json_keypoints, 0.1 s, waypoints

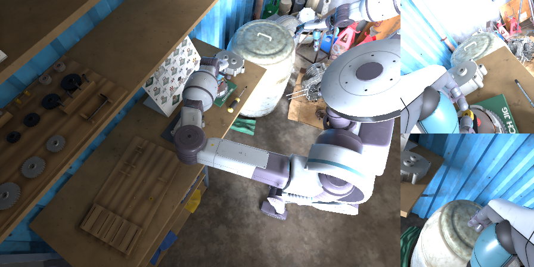R 299 -653 152, 0 0 -100, 94 -35 0, 119, tips 21 -14 152, 30 130 154, 6 130 155. L 653 -248 99, 1 0 -100, -6 100 0, 4, tips 25 -41 133, 26 -75 136, 9 -56 79. Base. Camera 324 556 1185, 23 -37 -90, -89 -44 -5
{"right": {"points": [299.9, -652.7, 271.5, 234.2, -628.8, 151.7, 364.5, -677.4, 151.3], "thumb": [21.3, -13.6, 151.9], "index": [29.9, 129.6, 153.6], "middle": [5.8, 130.3, 154.5]}, "left": {"points": [652.1, -247.8, 218.9, 652.7, -236.0, 98.8, 654.1, -260.2, 98.9], "thumb": [24.9, -40.9, 132.5], "index": [26.5, -74.9, 135.6], "middle": [8.7, -56.1, 78.5]}, "base": [0.0, 0.0, 0.000]}

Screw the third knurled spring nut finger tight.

{"right": {"points": [299.7, -652.6, 271.3, 234.0, -628.7, 151.6, 364.2, -677.3, 151.1], "thumb": [21.2, -13.5, 151.9]}, "left": {"points": [652.4, -250.6, 216.9, 657.5, -242.1, 96.9, 647.5, -259.5, 96.9], "thumb": [24.8, -47.4, 129.6], "index": [27.7, -66.9, 132.0], "middle": [8.7, -56.2, 78.4]}, "base": [0.0, -0.7, 0.001]}
